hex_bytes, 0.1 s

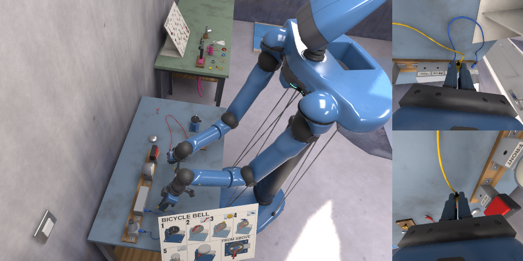R -43 1217 780, -28 92 28, -95 -22 -23, 10. L -72 1176 499, -44 87 -24, -2 -27 -96, 10. Base. Camera 1281, 6 77 64, 100 -7 0

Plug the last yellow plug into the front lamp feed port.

81B8318056BF8826C6FF97DB79281986780A81EFEA800800800
